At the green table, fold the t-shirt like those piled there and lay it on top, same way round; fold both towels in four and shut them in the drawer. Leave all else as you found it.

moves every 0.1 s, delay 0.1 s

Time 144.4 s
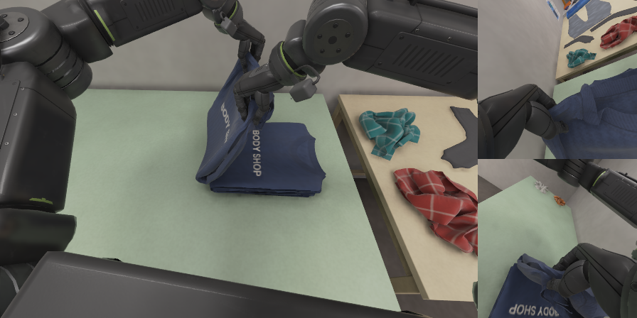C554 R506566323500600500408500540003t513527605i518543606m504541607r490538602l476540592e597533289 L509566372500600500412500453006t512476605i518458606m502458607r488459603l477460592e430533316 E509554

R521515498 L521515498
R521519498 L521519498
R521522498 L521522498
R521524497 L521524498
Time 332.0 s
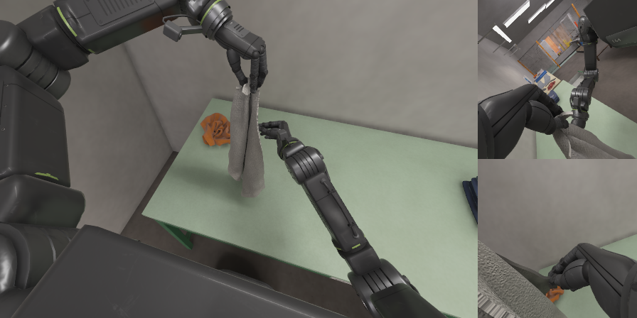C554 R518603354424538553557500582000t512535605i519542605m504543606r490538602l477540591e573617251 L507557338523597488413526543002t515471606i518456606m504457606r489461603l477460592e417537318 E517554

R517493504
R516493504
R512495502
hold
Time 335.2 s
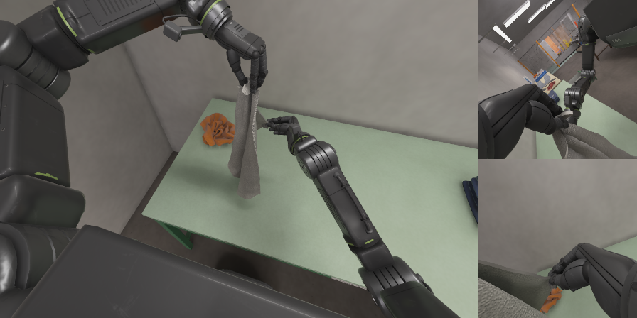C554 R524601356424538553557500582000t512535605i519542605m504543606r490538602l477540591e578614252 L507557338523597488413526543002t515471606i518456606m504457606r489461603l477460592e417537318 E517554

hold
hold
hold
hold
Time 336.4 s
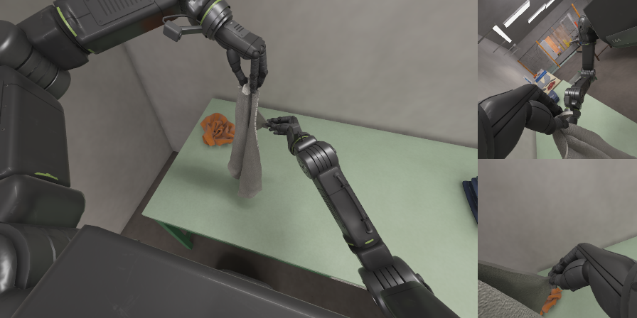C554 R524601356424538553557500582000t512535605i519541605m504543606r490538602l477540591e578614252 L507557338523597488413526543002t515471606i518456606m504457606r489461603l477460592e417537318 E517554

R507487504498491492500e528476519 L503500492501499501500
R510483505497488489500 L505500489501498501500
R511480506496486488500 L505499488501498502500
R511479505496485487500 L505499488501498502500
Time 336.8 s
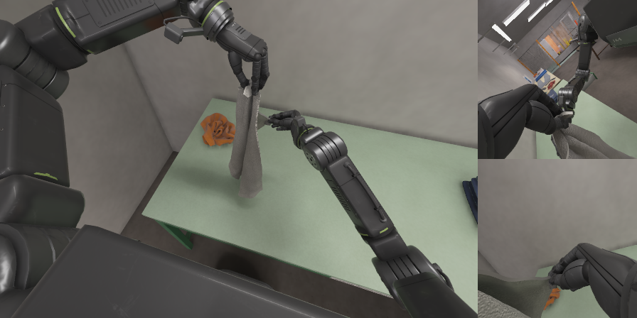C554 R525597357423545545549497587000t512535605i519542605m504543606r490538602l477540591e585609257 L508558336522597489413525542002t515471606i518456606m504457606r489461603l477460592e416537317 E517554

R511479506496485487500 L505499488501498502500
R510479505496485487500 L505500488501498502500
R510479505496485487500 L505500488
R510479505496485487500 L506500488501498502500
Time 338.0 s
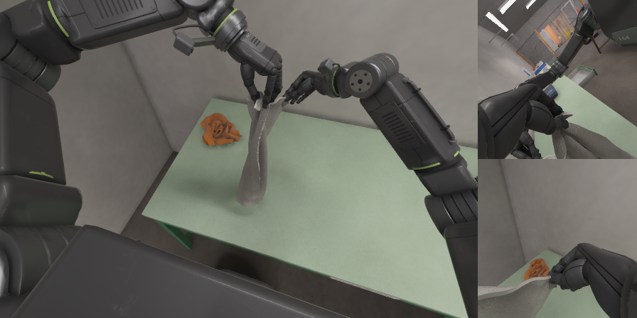C554 R534581362438578502501498600000t512537605i519542605m504544606r490538602l477540591e598577276 L513558327517598492409519537002t514471606i518456606m504457606r489461603l477460592e416533316 E517554

R507482503502484488500 L507500489501498502500
R506483502504484489500 L507501488
R506483501505484489500m501486492 L507501488501499502500
R506483501505484489500e496475510 L507501488501499502500
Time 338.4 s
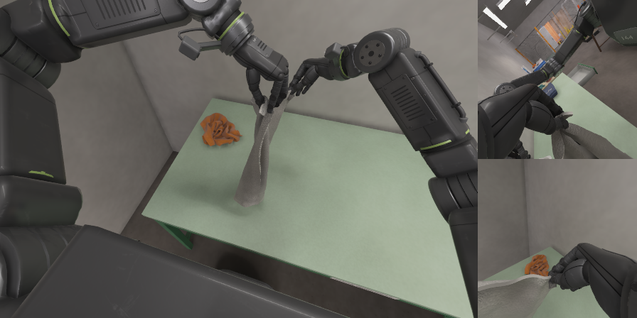C554 R537576363449586494484497599000t512537604i519542605m504544606r490538602l477540591e596570280 L515559324515599493408517535002t514471606i518456606m504457606r489461603l477460592e417531317 E517554

R506483501505484489500e498470509 L507501489501499502500
R506484501505483488500e498468508 L507501489501499502500
R506484501505483489500e497469507 L508501489501499502500
R506484501505484489500e495469508 L508501488501499502500
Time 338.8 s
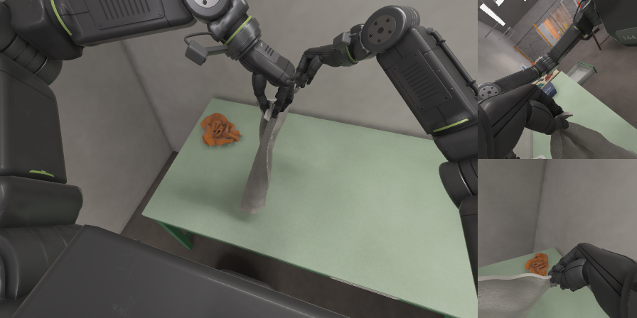C554 R539571364461592490466495594000t512539604i519542606m502541605r490538602l477540591e595561283 L517559321513599495407514534002t514471606i518456606m504457606r489461603l477460592e419530317 E517554

R505484501505484489500e494468507 L508501488501499502500
R505485500505484489500e494470507 L508501488501499502500
R505485500505484489500e492471505 L508501489
R505485500505484489500t506535477e490473506 L508501489501499502500
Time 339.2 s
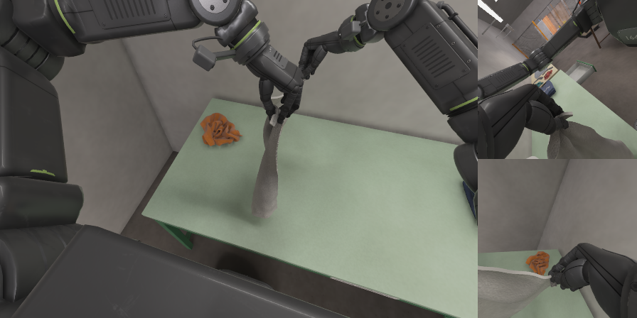C554 R541567364474596490449496586000t512539604i519543606m502541605r490538602l477540591e594552285 L519560318511599496407512534002t514471606i518456606m504457606r489461603l477460592e421528317 E517554

R505486500505483488500e489472505 L508502489
R505486499506483488500e489475505 L508502489501498502500
R504487499505484489500e489476503 L508501489
R503490498504489492500e491483504 L506501492
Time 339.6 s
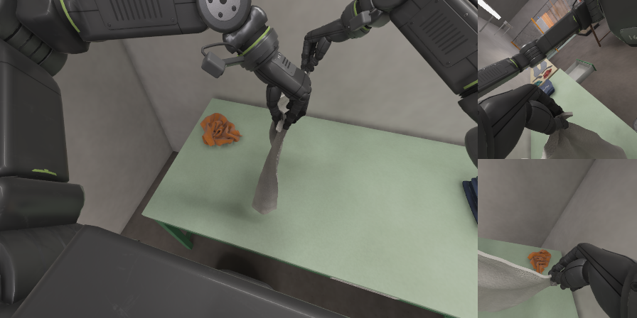C554 R543563365488599492434498575000t512540604i519544606m502541605r490538602l477540591e592543286 L522561315509600496406510532002t514471606i518456606m504457606r489461603l477460592e423526318 E517554

Ri495475486e495490501
hold
hold
hold
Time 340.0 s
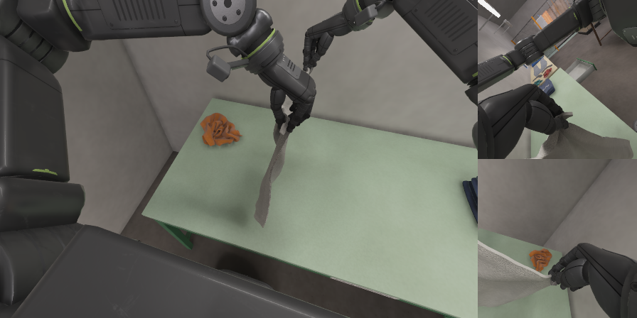C554 R544561365494600494429500570000t512541603i519544606m502541605r490538602l477540591e590539286 L523561314509600497406509532002t514471606i518456606m504457606r489461603l477460592e424525318 E517554

L500499498
hold
R500499498
hold
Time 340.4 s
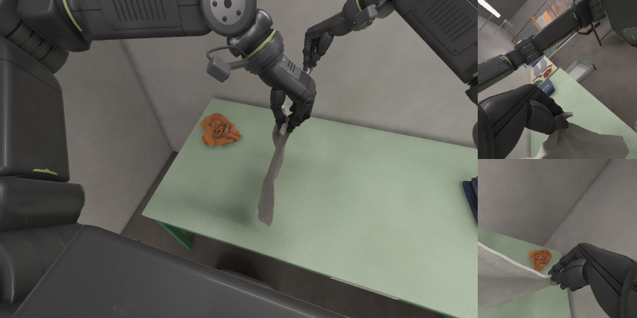C554 R544561365494600494429500570000t512541603i519544606m502541605r490538602l477540591e590539286 L523561313509600497406509532002t514471606i518456606m504457606r489461603l477460592e424525318 E517554

hold
hold
hold
hold
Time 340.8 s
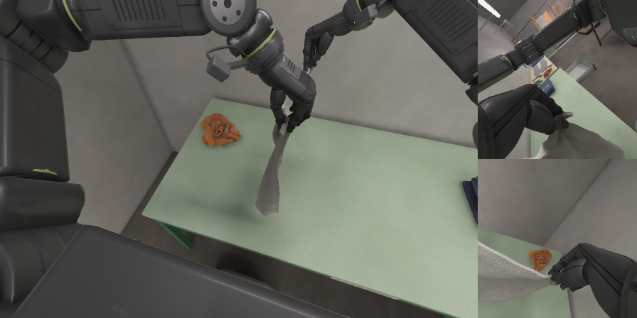C554 R544561365494600494429500570000t512541603i519544606m502541605r490538602l477540591e590539286 L523561313509600497406509532002t514471606i518456606m504457606r489461603l477460592e424525318 E517554

hold
hold
hold
hold
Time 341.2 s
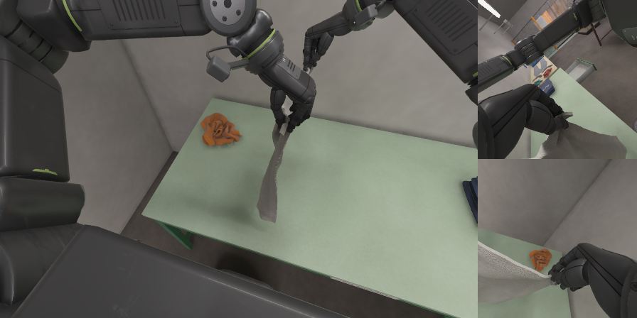C554 R544561365494600494429500570000t512541603i519544606m502541605r490538602l477540591e590539286 L523561313509600497406509532002t514471606i518456606m504457606r489461603l477460592e424525318 E517554

hold
hold
hold
hold
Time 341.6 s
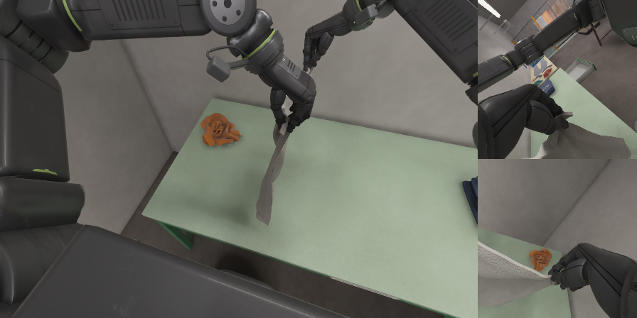C554 R544561365494600494429500570000t512541603i519544606m502541605r490538602l477540591e590539286 L523561313509600497406509532002t514471606i518456606m504457606r489461603l477460592e424525318 E517554

hold
hold
hold
hold
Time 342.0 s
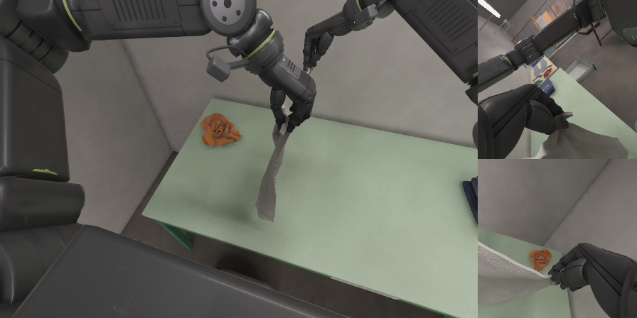C554 R544561365494600494429500570000t512541603i519544606m502541605r490538602l477540591e590539286 L523561313509600497406509532002t514471606i518456606m504457606r489461603l477460592e424525318 E517554

hold
hold
hold
hold
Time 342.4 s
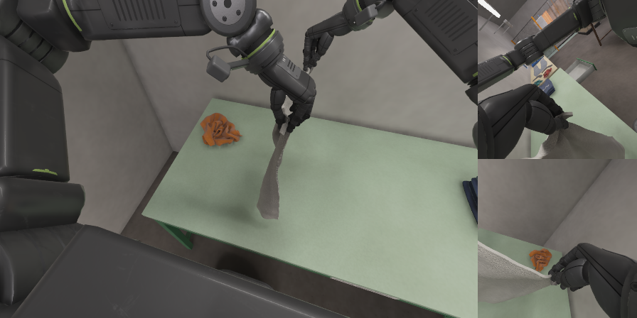C554 R544561365494600494429500570000t512541603i519544606m502541605r490538602l477540591e590539286 L523561313509600497406509532002t514471606i518456606m504457606r489461603l477460592e424525318 E517554

hold
hold
hold
hold
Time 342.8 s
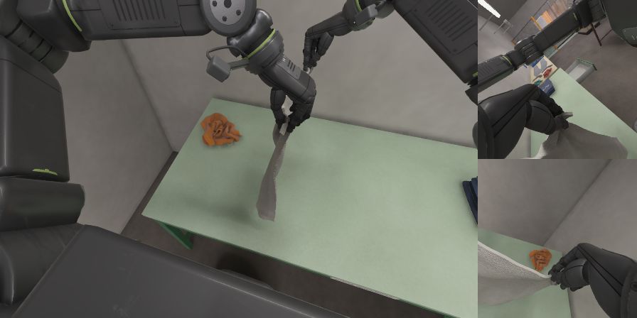C554 R544561365494600494429500570000t512541603i519544606m502541605r490538602l477540591e590539286 L523561313509600497406509532002t514471606i518456606m504457606r489461603l477460592e424525318 E517554

hold
hold
hold
hold
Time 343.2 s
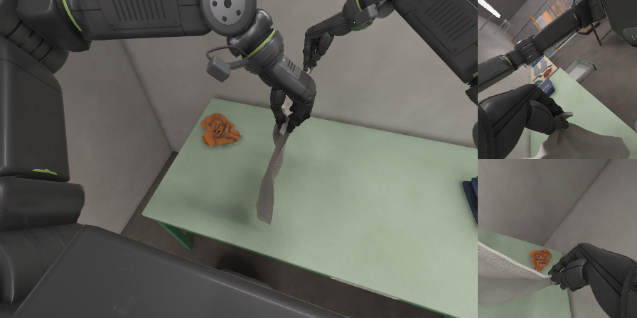C554 R544561365494600494429500570000t512541603i519544606m502541605r490538602l477540591e590539286 L523561313509600497406509532002t514471606i518456606m504457606r489461603l477460592e424525318 E517554

hold
hold
hold
hold
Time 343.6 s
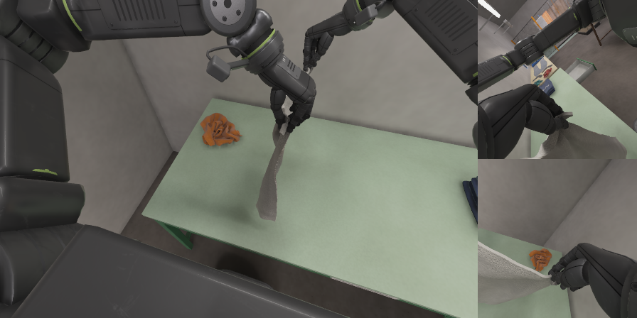C554 R544561365494600494429500570000t512541603i519544606m502541605r490538602l477540591e590539286 L523561313509600497406509532002t514471606i518456606m504457606r489461603l477460592e424525318 E517554

hold
hold
hold
hold
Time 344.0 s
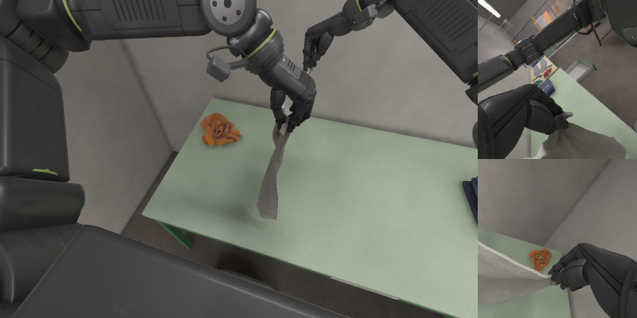C554 R544561365494600494429500570000t512541603i519544606m502541605r490538602l477540591e590539286 L523561313509600497406509532002t514471606i518456606m504457606r489461603l477460592e424525318 E517554

B503496500
B510486500
L502500499500500501500 B518474501
B526464501
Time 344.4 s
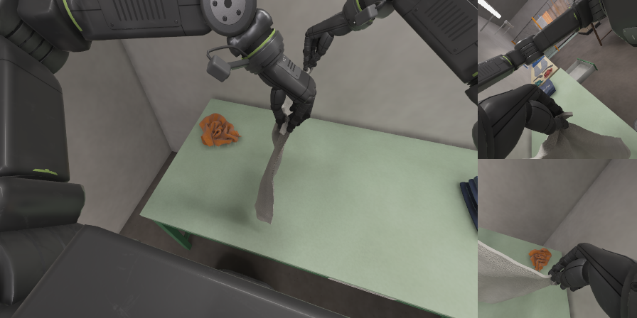C554 R544560365495600494429500570000t512541603i519544606m502541605r490538602l477540591e592539287 L524561314510599497406510532002t514471606i518456606m504457606r489461603l477460592e426525318 E517554

B532457501
B535452501
B534452501
B531456501
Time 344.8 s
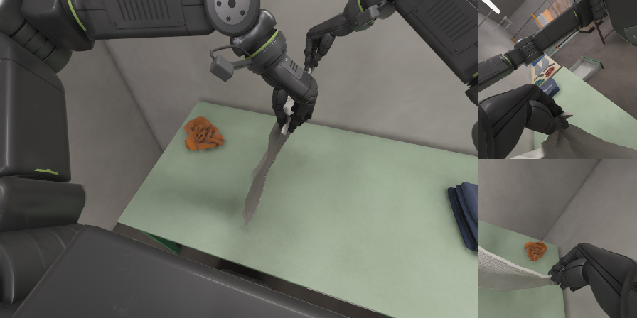C554 R544561365494600494429500570000t512541603i519544606m502541605r490538602l477540591e586539285 L523561314508600496406509532002t514471606i518456606m504457606r489461603l477460592e422525317 E517554

B527463501
B520473501
B511485501
hold
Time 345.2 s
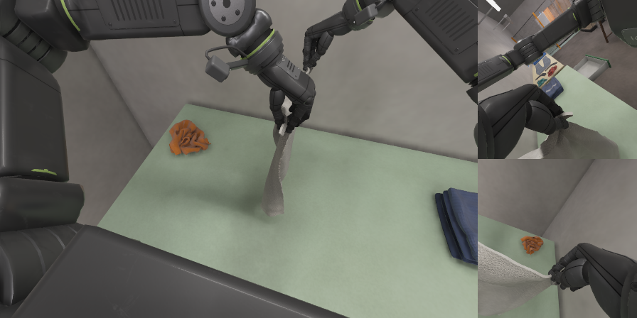C555 R543561364494600494429500570000t512541603i519544606m502541605r490538602l477540591e588539285 L522561313508600497406508532002t514471606i518456606m504457606r489461603l477460592e421525317 E517554

hold
hold
hold
hold
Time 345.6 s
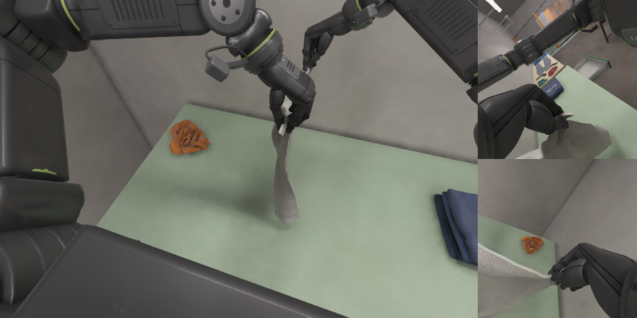C554 R544560365494600494429500570000t512541603i519544606m502541605r490538602l477540591e592539286 L523561313509600497406509532002t514471606i518456606m504457606r489461603l477460592e426525318 E517554

hold
hold
hold
hold
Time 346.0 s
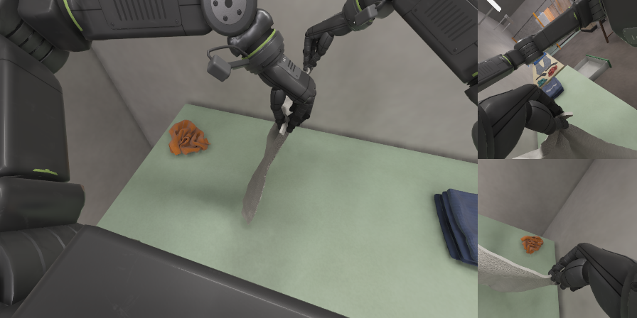C554 R544561365494600494429500570000t512541603i519544606m502541605r490538602l477540591e589539286 L523561313508600497406509532002t514471606i518456606m504457606r489461603l477460592e424525318 E517554

hold
L500499498
hold
hold
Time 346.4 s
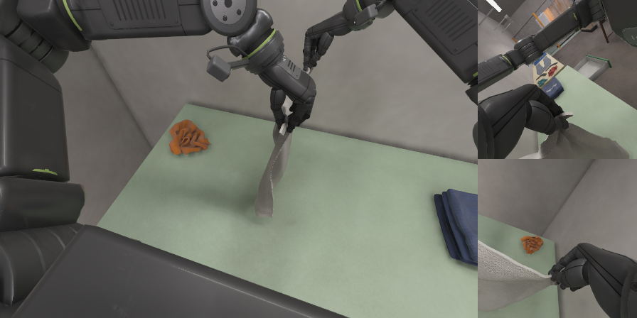C554 R544561365494600494429500570000t512541603i519544606m502541605r490538602l477540591e591539286 L523561313508600497406509532002t514471606i518456606m504457606r489461603l477460592e425525318 E517554

hold
hold
R503499494 L503500494
R507500491e508499495 L507501490
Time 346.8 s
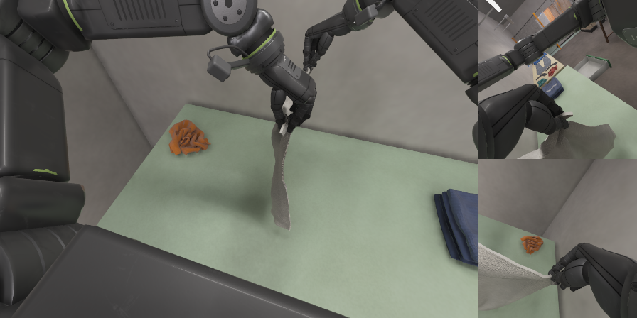C554 R544561365494600494429500570000t512541603i519544606m502541605r490538602l477540591e590539286 L523561313508600497406509532002t514471606i518456606m504457606r489461603l477460592e425525318 E517554

R511502488e513498492 L512501487
R514503487e515497490 L516502485
R515503485 L518502483
R516503484 L518503482
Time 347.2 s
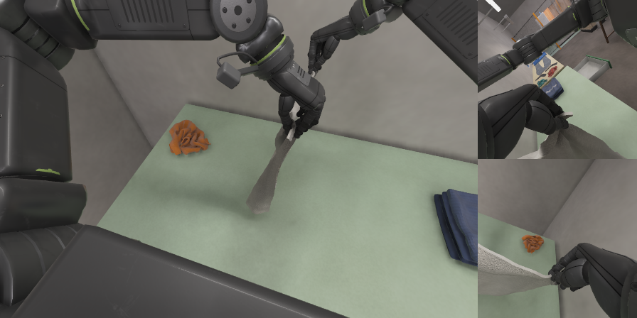C554 R547562362494600494429500570000t512541603i519544606m502541605r490538602l477540591e594538284 L527562310508600497406509532002t514471606i518456606m504457606r489461603l477460592e427524319 E517554

R517503483 L518503481
R517503482 L519503480
R519504480 L522504477
R521504478 L524505474
